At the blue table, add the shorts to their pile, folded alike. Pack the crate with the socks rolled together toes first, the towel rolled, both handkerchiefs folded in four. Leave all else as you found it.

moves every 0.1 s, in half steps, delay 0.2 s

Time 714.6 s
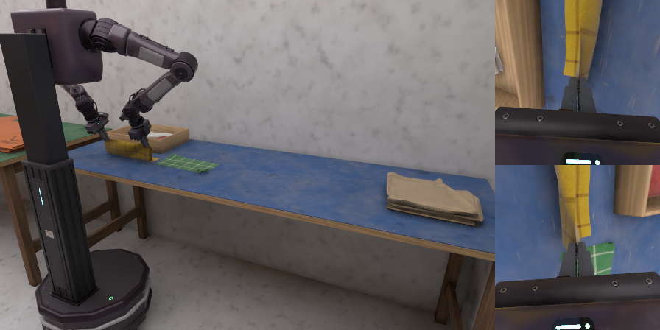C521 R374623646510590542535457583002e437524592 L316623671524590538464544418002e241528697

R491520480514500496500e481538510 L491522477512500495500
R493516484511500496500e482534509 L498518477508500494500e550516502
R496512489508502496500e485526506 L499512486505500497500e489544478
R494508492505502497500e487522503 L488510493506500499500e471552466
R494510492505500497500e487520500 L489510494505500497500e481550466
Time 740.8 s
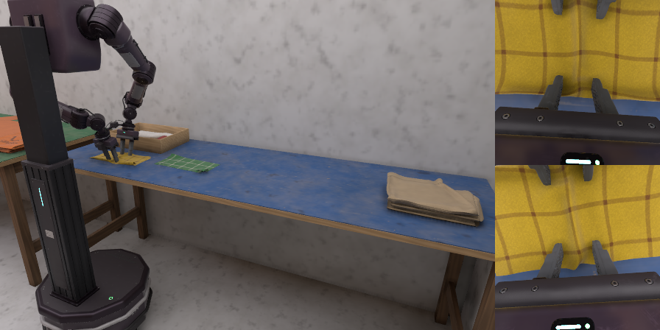C521 R338642672489596474408500539040e382533643 L330642649511596525592500461042e243556639

L497508500500500500497
R501506496500500500497
L498508499500500500497
R501506498500500500497
L498508499502500501497
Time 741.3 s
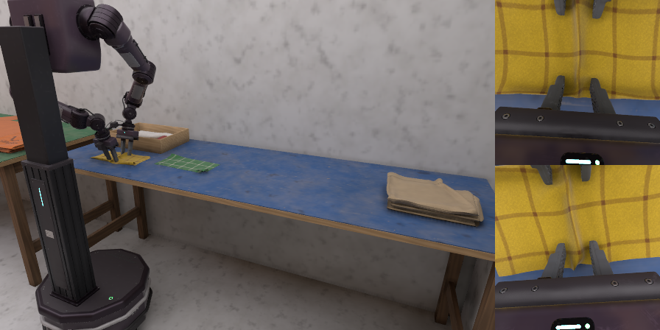C521 R338642672489596474408500539034e382533643 L330642649511596525592500461035e243556639

R503506497500500500497
L497508500500500500497
R501506498500502500497
L496508499500500500497
R500506497500500500497
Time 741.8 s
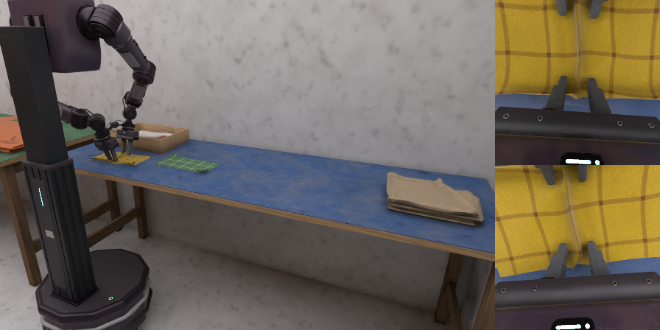C521 R338642672489596474408500539026e382533643 L330642649511596525592500461029e243556639

L497508500500500500497
R501506498501500498497
L497508497500500503497
R501506498500500500497
L498508499500502500497
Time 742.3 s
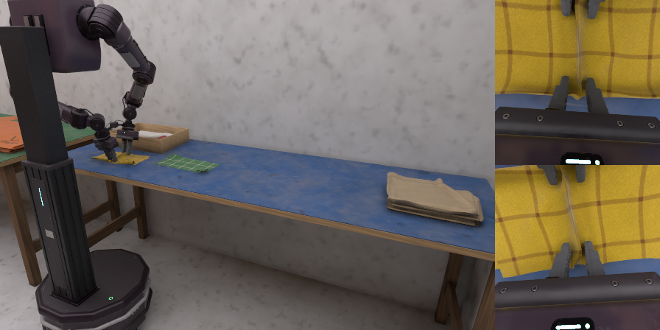C521 R338642672489596474408500539020e382533643 L330642650511596526592500461022e243556639

R503506497500500500497
L496508499500500500497
R501506498500500500497
L498508499500500500497
R501506498500500500497
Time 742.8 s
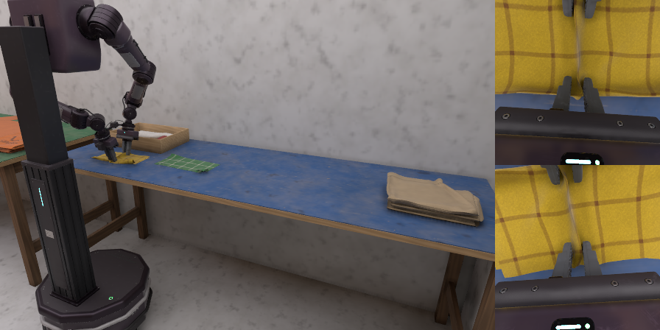C521 R338642672489596474408500539013e382533643 L330642649511596525592500460017e243556639

L497508497500500500497
hold
L498508499499500502497
hold
L498508499502500501497
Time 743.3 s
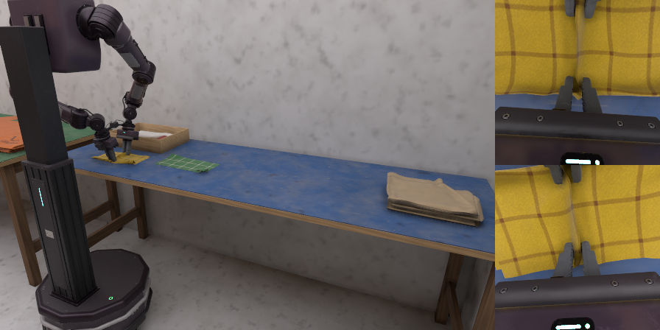C521 R338642672489596474408500539013e382533643 L330642650511596526592499461011e243556639

hold
L496508499500500500497
hold
hold
hold
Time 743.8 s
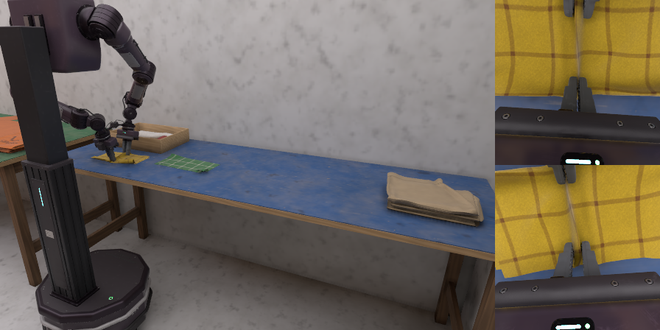C521 R338642672489596474408500539013e382533643 L330642649512596526592499461002e243556639

hold
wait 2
R501506498501502498496 L496508499500500503497
hold
hold
R503504497500500500505 L496506499500500500505
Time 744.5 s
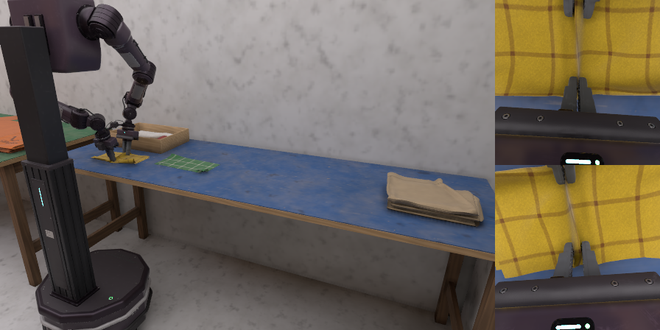C521 R338642672489596474408500540012e382533643 L330642649511596526592500461002e243556639

hold
hold
hold
hold
hold
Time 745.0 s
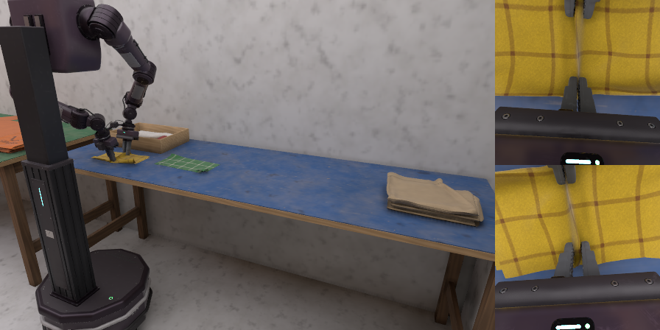C521 R338642672489596474408500540011e383533642 L330642649512596525592499461002e243556639

R501504498500500500490 L496506499500500503490
hold
R501502498 L496504499
R501500498 L496500499
R500494497500500500495 L497496497
R500488497500500500495 L500490497
R501484498501500498495 L500484497
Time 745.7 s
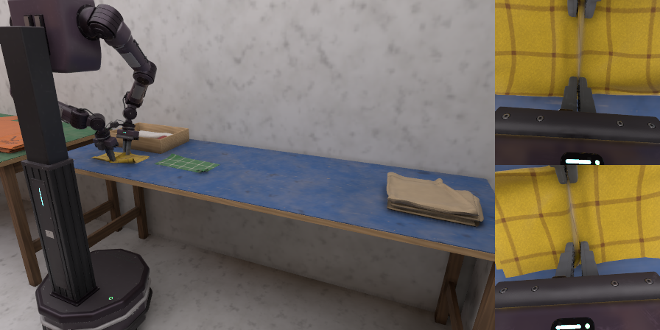C521 R338641672489596474408500539009e384533642 L330641650511596525592500461002e243556639

R500480500 L498480499
R498476499 L498476499
R500474497 L500474497
R500484497 L500484497
R500496500 L500496500
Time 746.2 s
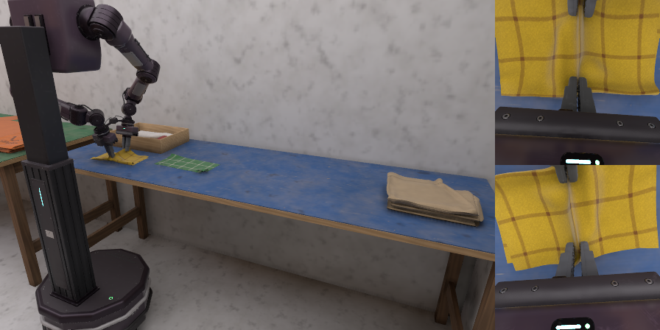C521 R338635672489596475408500539009e388531643 L330635649511596525592500461002e241555642

hold
hold
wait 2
R500496497 L500496497
R500488497 L501488498
R501480498 L500482500
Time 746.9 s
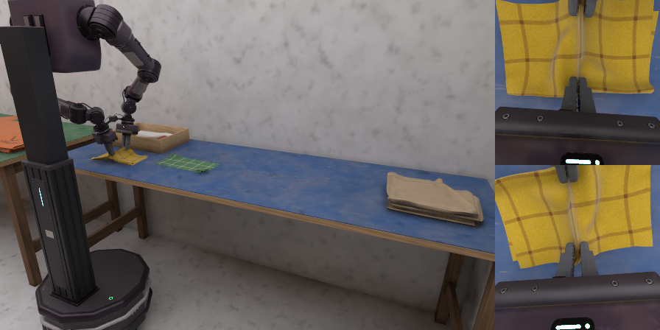C521 R338634672489596475408500539009e389531643 L330634649510596525592500461002e241555643

R501476498 L500476500
R500474500 L498474499
R500474500 L498474499
R500474500e514478511 L500474500
R500474500e514472514 L500476500
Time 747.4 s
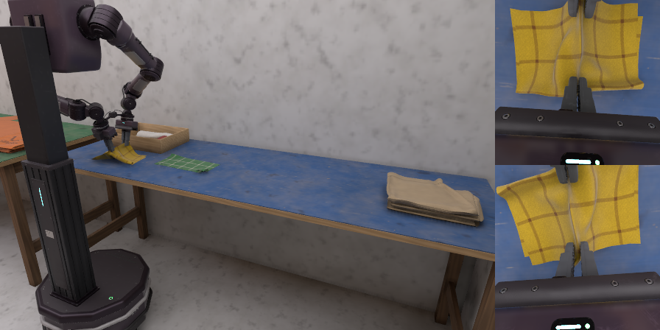C521 R338628672489596475408500539009e392529643 L330628650511596525592500461002e241554647

R501480498e511480509 L500480500
R500486497 L498486499
R500494497 L500494497
hold
hold
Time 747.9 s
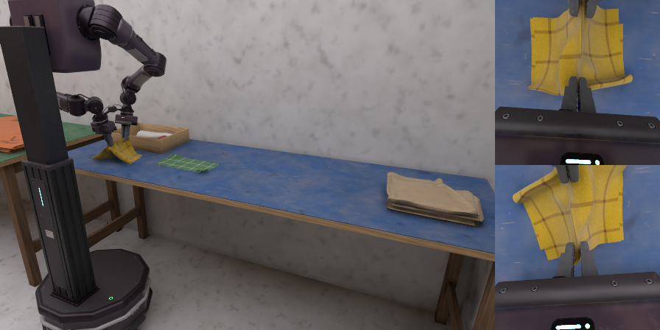C521 R338622672489596475408500539009e395524645 L330622650511596525592500461002e241553651

hold
hold
R498506499500500500512 L498506499
R498510499500500500528 L497510500
R498512499 L497512500
R496512499499500502534 L497514497
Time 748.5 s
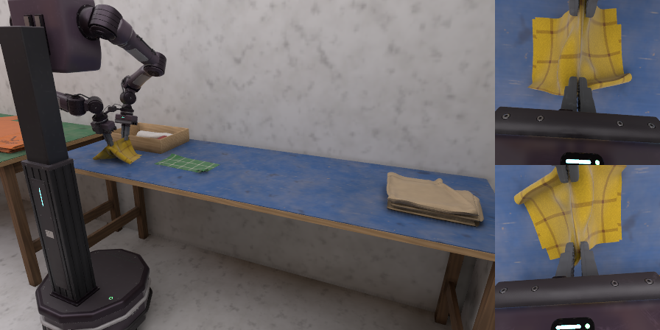C521 R338622673489596474408500539010e394525645 L329622650510596525592500461002e241553650

R496512499 L498512499
R497512497500500500519 L498512499
R497512497500500500500 L498512499
R497512497499500502500 L498512499
hold
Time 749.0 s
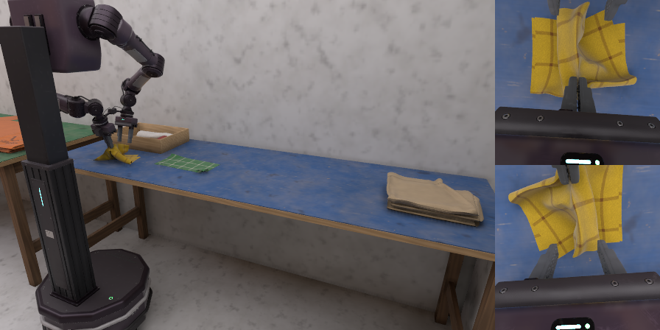C521 R338625672489596474408500539064e392526645 L329626650510596525592500461002e240553647

hold
hold
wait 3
R513502490503500503487 L498504499
R528502482505500507463
R537506474508500512500 L498506496
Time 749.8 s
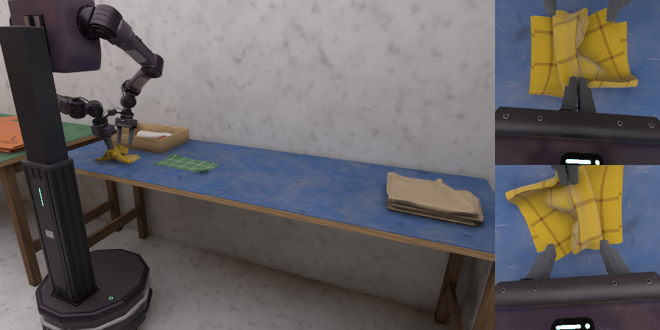C521 R338626672488596473408499539064e393526644 L329627650511596525592500461002e240554647

R540510468509500515460 L499506494
R532522461509500515500 L498508496
R520534460509502515460 L497508497
R511542465508502512466 L497508500
R505544478506500508500 L498506499
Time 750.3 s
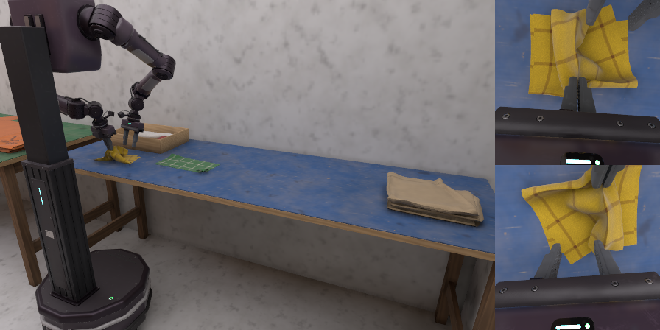C521 R347630664477595480409486539033e410528631 L328628650510596526592500461002e240554646

R502544488503500505500 L498504499
R499538494 L498504499
R500526497
R500518497
hold
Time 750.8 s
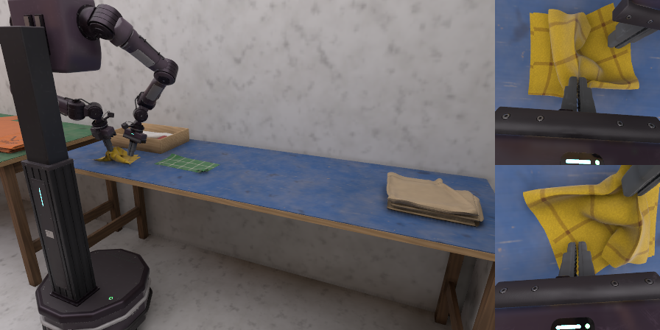C521 R348640660471594484410479539003e410532628 L328629650510596525592500461002e240554645

hold
hold
R505504494 L500510500
R510504490 L498518499
R517504486 L500526497
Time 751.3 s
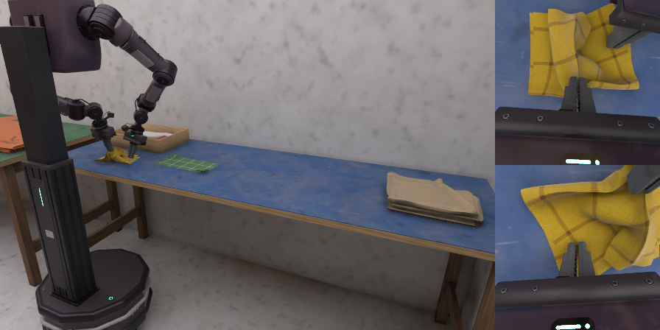C521 R348641660471594484410479539003e410532627 L328630650510596525592500461002e240554645

R522504482 L500530497
R525504482 L498526499
R524504483 L497522497
R520504485 L497518497
R519504487 L498512499500502500511
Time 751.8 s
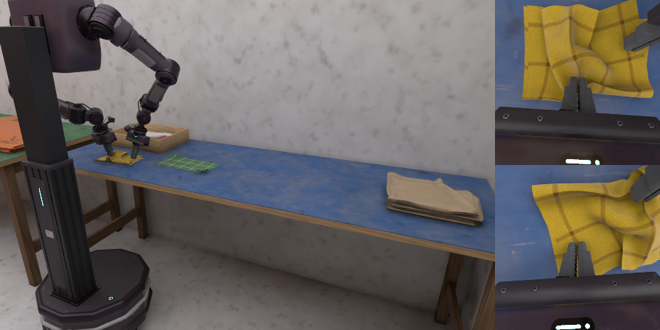C521 R354641656471594484410479539003e414531624 L328636650510596526592500461002e240554641

R516504490 L500506500
R513504490 L500502500501500498524
R512504492
R512504492 L500500500500500500521
R515504491 L500492500498500499500
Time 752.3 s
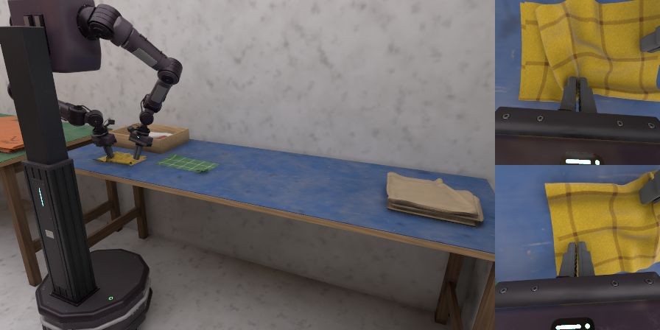C521 R358641654471594484410479539003e417530622 L328638650511596526592500460018e240554640

R516504490 L499482502497500497500
R516504490 L496474502497500497500
R515504491 L495470503495500496494
R511504493 L491474508494500495500
L486478517489500494491e463484469
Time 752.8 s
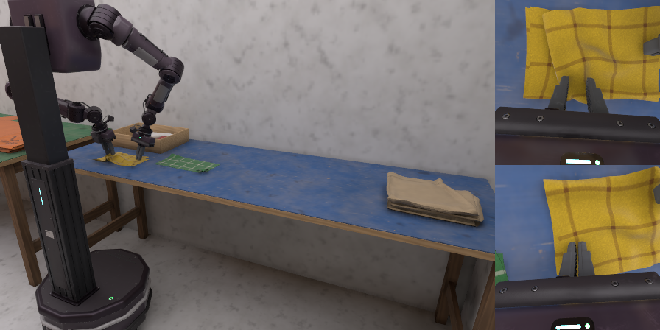C521 R361641652471594484410479539003e419529619 L327632651513596523592497460019e236553640

L478482536486500491500e455480450
L467486553486502489500e460478438
L465492552488502490500e480486437
L471496538489500494500e502494444
L483500520e507500467
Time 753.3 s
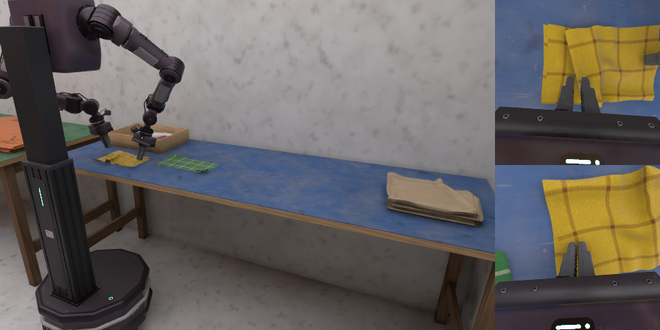C521 R362641652471594484410479539003e419529619 L321627661521597512591485461010e227549627

L495500506498500499503e503500490
L500502500500500500503
L498502499500500500503
L498502499500500500503
L501502498500500500495
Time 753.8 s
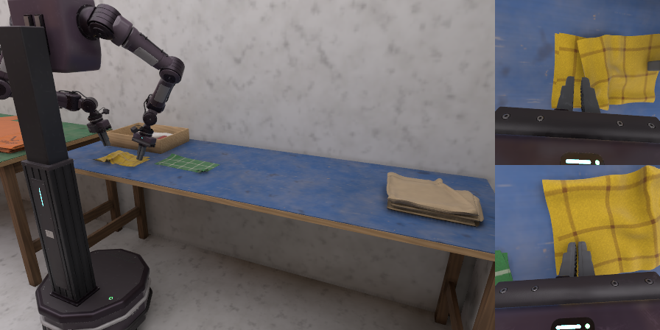C521 R362641652471594484410479539003e419529619 L319627664523597509591483461013e228548623

hold
hold
hold
L498500499
hold
hold
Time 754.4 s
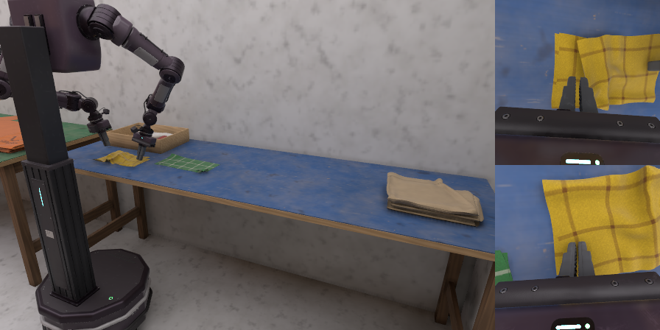C521 R362641652471594484410479539003e419529619 L319627664523597509591483461006e228548622

hold
L502514507
L506528515500500497500
L508536522
L507542524498500496500
L506542515
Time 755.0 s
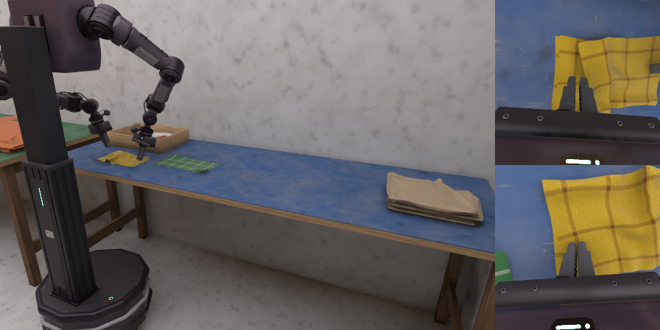C521 R362641652471594484410479539003e419529619 L320630667523597509590482461006e231550623

L502536507500500497500
L500532503
L499528502
L500518500
L500512497
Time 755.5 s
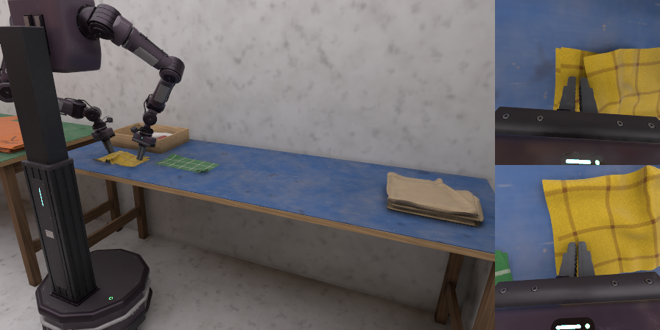C521 R362641652471594484410479539003e419529619 L321640670526596508590479461006e235552625

hold
hold
hold
L494506501
L489506504
L481506508
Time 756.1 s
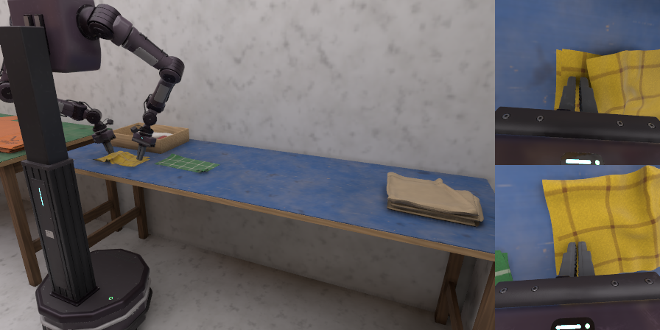C521 R362641652471594484410479539003e419529619 L321642670526596508590479461005e235552626

L475506511
L473506514
L473506514
L473506514
L474506512
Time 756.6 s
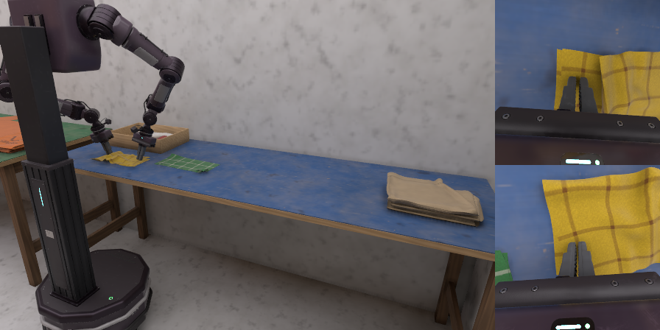C521 R362641652471594484410479539003e419529619 L316642673526596508590479461005e233551625

L474506512
L474506512
L478506511
L484506507
L490506502
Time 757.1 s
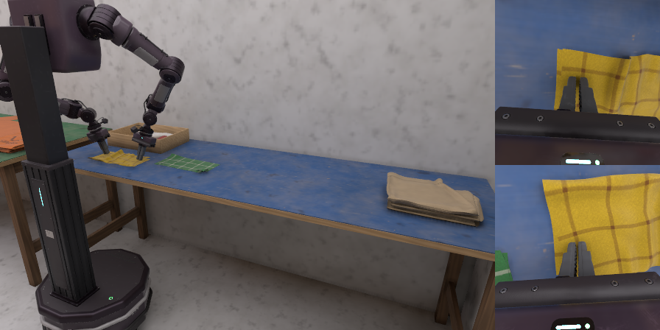C521 R362641652471594484410479539003e419529619 L310642677526596508590479461005e231550625

hold
hold
R502504494
R504504493
R505504488
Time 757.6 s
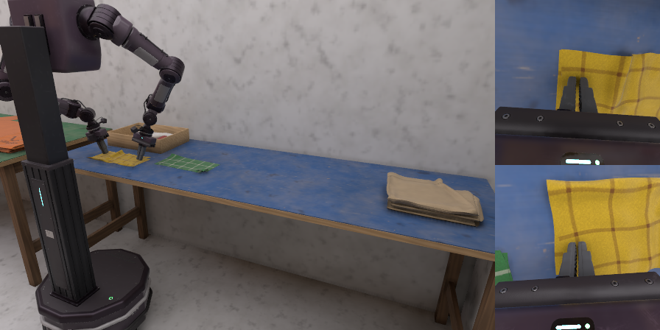C521 R362641652471594484410479539003e419529619 L309642678526596508590479461005e231550626

R506504484 L496508499
R507504482
R507504485
R507504485
R506504484
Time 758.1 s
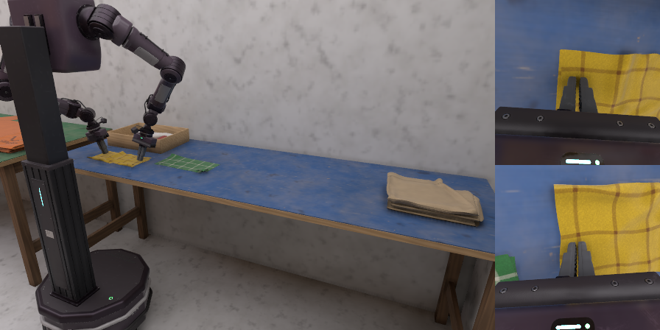C521 R363641649471594484410479539003e421529617 L309642678526596508590479461005e231550626

R506504487
R505504491
R502504494
hold
R501504496
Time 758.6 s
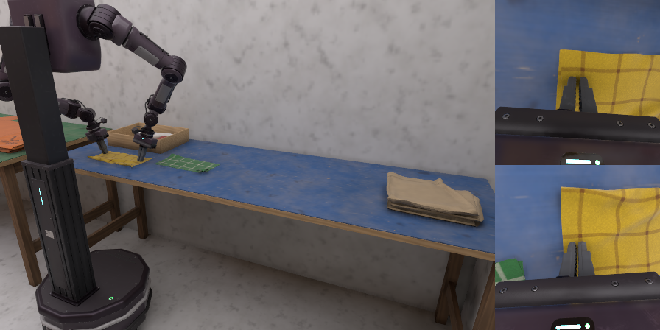C521 R365641647471594484410479539003e422528615 L309642678526596508590479461005e231550626

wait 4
R500492497498500499505 L494494498
R498480499498500499516 L497480495502500501514
R490470512498500499500 L507470482506500502500
R479470522497500495531 L515468463510498503529
R461474541494498492500 L528474438513498503500
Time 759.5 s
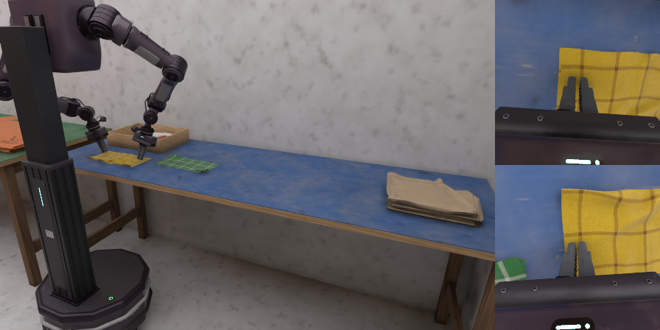C521 R364637648471594483410480539010e423527616 L309638676525596510590481461006e229549624

R446478556491498492524 L541480422515498504540
R440488557490500490500 L545490423515498507529
R441496550492500488512 L546496434514498509526
R442502543492500488500 L550502443512500510500
R443504538492500488506 L553504448511500512506
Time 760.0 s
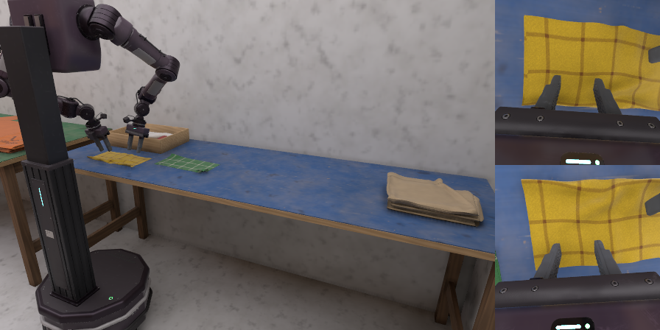C521 R350632661480595476409490540060e408529633 L320633658519596522591490461060e228549629

R452506530495500491500 L543506460510500510500
R465506520498500493500 L532506474505500507500
R482504509499500494500 L517504486
R493502502 L505502494502498501500
Le504502511
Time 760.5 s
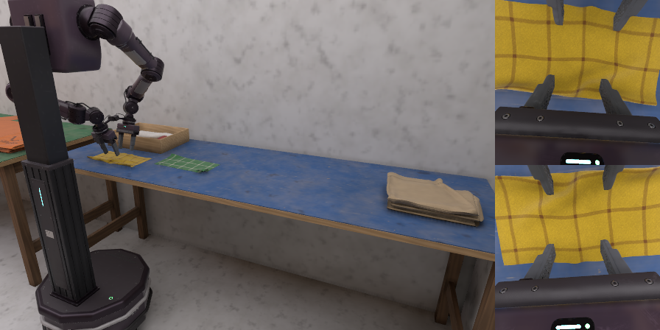C521 R339633669487595471408500540066e391530643 L330633649513595528592500460066e242555635

hold
L500502500
R500504497 L500504500
R500510497 L498512499
R500520500 L498520499
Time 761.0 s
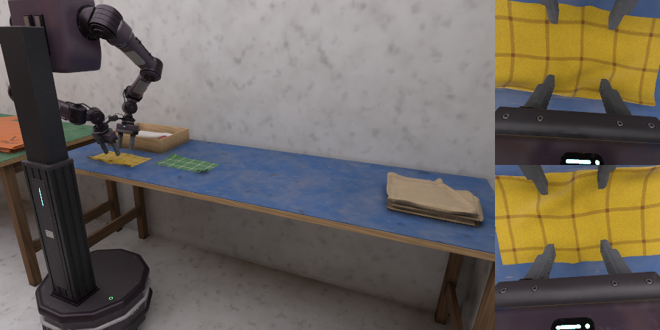C521 R339633669488595472408500540066e391530643 L330634649512595529592500461066e243556636

R500528500 L498526499
R498532499 L498530499
R498528499 L498530499
R498522499 L498524499
R501518498 L500516500
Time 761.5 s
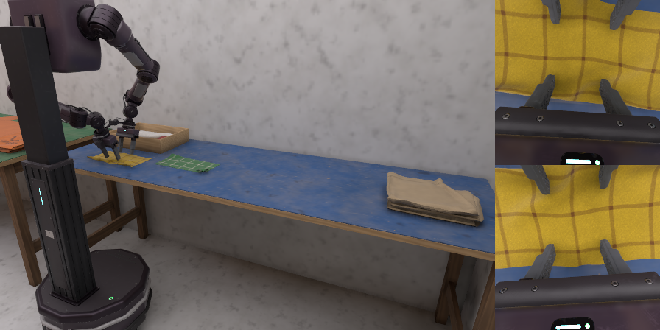C521 R339640669488595472408500540066e386532643 L330640650512595529592500461066e244556633

R500512497 L500510500
R498506499
hold
hold
hold
hold
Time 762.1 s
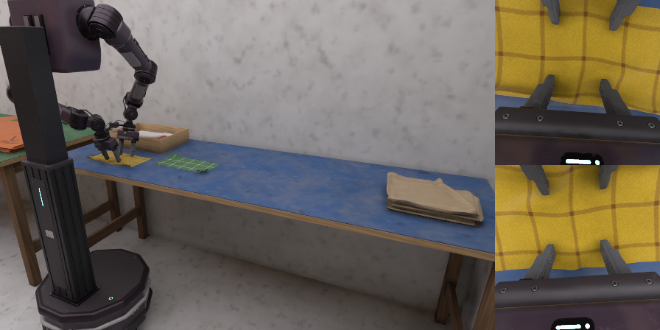C521 R339642669488595472408500540066e384533643 L330642650512595529592500461066e244556633

R500506500500500500497 L498506499500500500497
hold
hold
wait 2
R500506497500500500497 L500506497500502500497
hold
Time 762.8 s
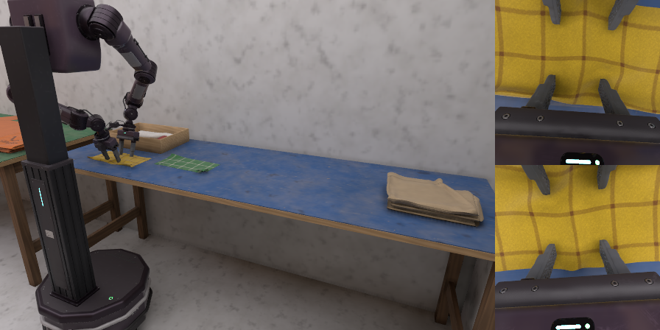C521 R339642669488595471408500540063e384533643 L330642650512595529592500461063e244556633

R501506498500500500497 L498506499500500500497
hold
R500506497500500500497 L498506499500500500497
hold
R501506498500500500497 L500506497499500502497
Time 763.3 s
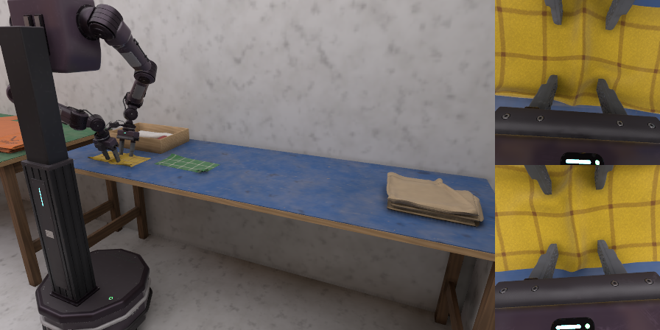C521 R339642669487595471408500540055e384533643 L330642650512595529592500461055e244556633

hold
R501506498500500500497 L498506499500502500497
hold
R500506497501500498497 L497506497500500500497
hold
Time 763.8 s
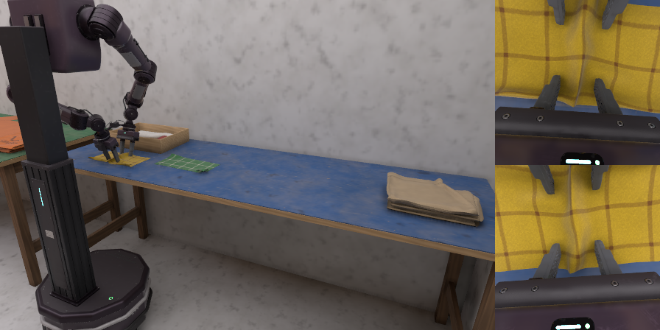C521 R339642669487595471408500540049e384533643 L330642650512595528592500460049e244556633

R501506496500500500497 L498506499500500500497
hold
R503506497500500500497 L498506499500500500497
hold
R501506498500500500497 L500506497500500500497
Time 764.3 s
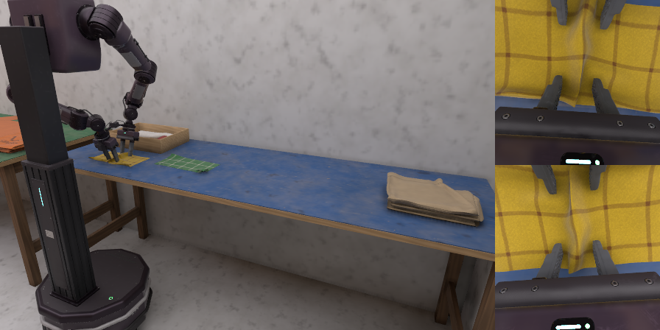C521 R339642669488595471408500539041e384533643 L330642650512595529592500461041e244556633

hold
R500506497500500500497 L498506499500502500497
hold
R500506497500500500497 L498506499500500500497
hold
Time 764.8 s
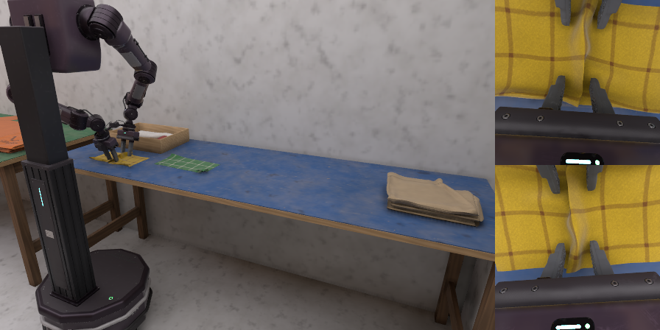C521 R339642669488595471408500539035e384533643 L330642650513595529592500460036e244556633

R501506498500500500497 L498506496500500500497
hold
R501506498501500498497 L498506499499500502497
hold
R501506496500502500497 L500506497500502500497
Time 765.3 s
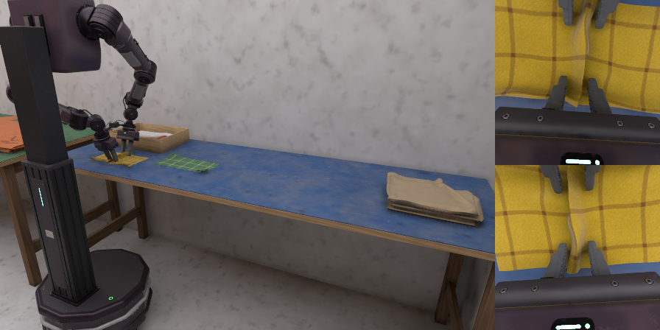C521 R339642669488595471408500539027e384533643 L330642650512595529592500461028e244556632

hold
R503506497500500500497 L498506499500500500497
hold
R501506498500500500497 L498506499500500500497
hold
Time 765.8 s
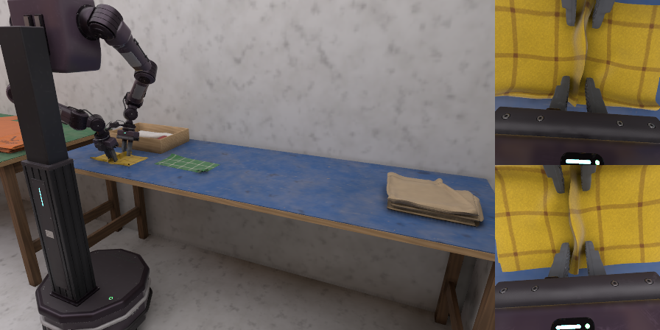C521 R339642669487595471408500539022e384533643 L330642650513595528592500461022e244556632

R500506497500500500497 L498506499500500500497
hold
R500506497500500500497 L500506497500500500497
hold
R500506497500500500497 L500506497500502500497
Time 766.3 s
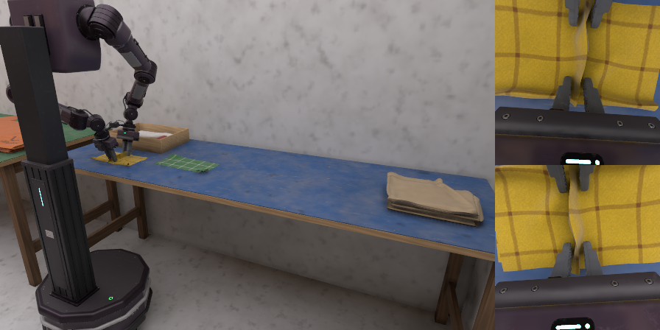C521 R339642669487595471408500539014e384533643 L330642650513595529592500461015e244556632

hold
R503506497500500500497 L498506499500500500497
hold
R500506497500500500497 L500506497499500502497
hold
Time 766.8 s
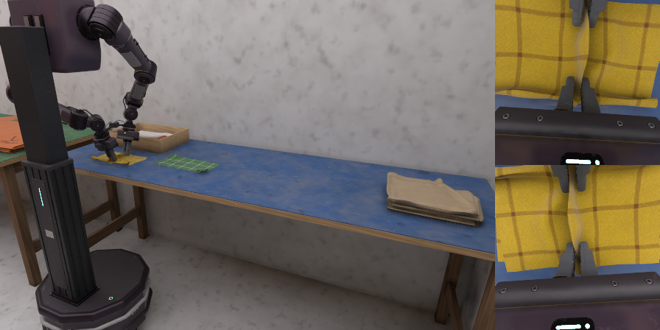C521 R339642669487595471408500539008e384533643 L330642650513595529592499461010e244556632

R503506497 L500506497500500500497
hold
hold
hold
hold
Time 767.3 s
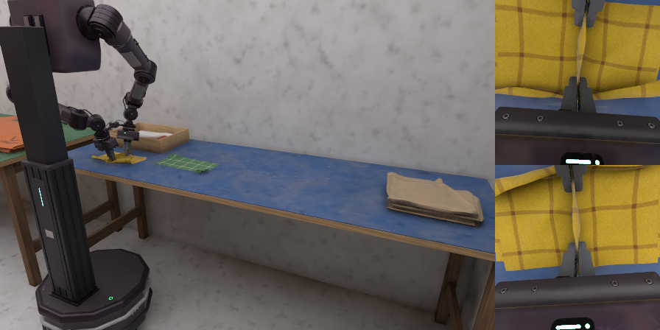C521 R339642669487595471408500539003e384533643 L330642650512595528592500461003e244556632

L500506497500502500508
hold
hold
hold
hold
